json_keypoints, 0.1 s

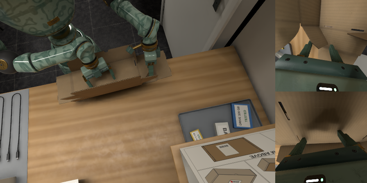R 494 13 818, 37 -6 -93, 15 99 0, 105. L 606 222 859, 34 -22 -91, -77 49 -41, 56. Base. Camera 879 -12 1578, -30 16 -94, 61 79 -6
{"right": {"points": [449.7, 19.9, 929.0, 484.4, -48.6, 817.7, 502.9, 75.0, 817.5]}, "left": {"points": [565.2, 248.7, 968.4, 576.5, 240.9, 843.2, 635.4, 203.3, 874.1]}, "base": [0.0, 0.0, 0.000]}

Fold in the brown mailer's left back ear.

{"right": {"points": [451.3, 19.5, 921.9, 484.8, -50.6, 811.1, 503.9, 73.1, 809.3]}, "left": {"points": [567.4, 220.8, 981.6, 578.6, 218.6, 857.9, 627.6, 182.9, 879.8]}}
